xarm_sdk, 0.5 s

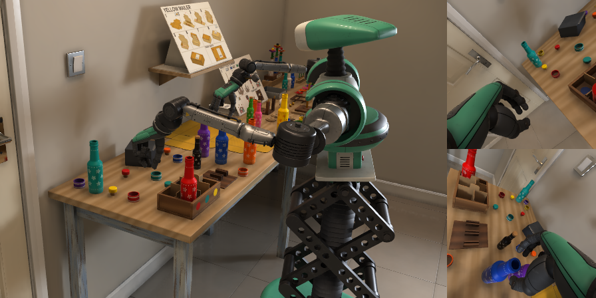R 463 -254 213, 1 0 -100, 79 62 0, 46, tips 15 16 124, 24 77 126, 6 77 126, -10 40 66, -21 39 60. L 552 379 242, 1 0 -100, -93 36 -1, 13, tips 15 -33 124, 24 -61 125, 6 -61 125, -10 -40 66, -21 -40 59. Base. Camera 97 1654 822, 17 -92 -36, -98 -20 5
right.set_servo_cartesian([463.1, -253.6, 212.9, 179.8, 0.3, 128.1])
right.set_gripper_position(407)
right.move_thumb(14.7, 16.1, 124.4)
right.move_index(24.1, 77.0, 125.6)
right.move_middle(6.4, 77.2, 125.5)
right.move_ring(-10.1, 40.1, 65.7)
right.move_little(-21.2, 39.3, 59.6)
left.set_servo_cartesian([551.9, 379.1, 242.1, -179.6, 0.0, -111.3])
left.set_gripper_position(113)
left.move_thumb(14.8, -33.3, 124.5)
left.move_index(23.6, -61.1, 125.4)
left.move_middle(6.1, -60.9, 125.2)
left.move_ring(-9.7, -40.1, 66.1)
left.move_little(-21.1, -39.6, 59.3)
base.move(0.0, 0.0, 0.0)

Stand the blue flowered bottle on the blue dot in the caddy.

right.set_servo_cartesian([464.1, -252.8, 175.9, 180.2, 0.4, 128.0])
right.set_gripper_position(256)
right.move_thumb(14.8, 24.0, 124.4)
right.move_index(24.1, 65.5, 125.6)
right.move_middle(6.4, 67.6, 125.5)
right.move_ring(-10.1, 40.1, 65.6)
right.move_little(-21.7, 39.4, 59.2)
left.set_servo_cartesian([552.2, 379.2, 241.8, -179.6, 0.0, -111.3])
left.move_thumb(14.8, -32.6, 124.3)
left.move_middle(6.1, -61.1, 125.3)
left.move_ring(-9.7, -40.1, 65.8)
left.move_little(-21.3, -39.6, 59.1)
base.move(0.1, -0.1, 0.0)
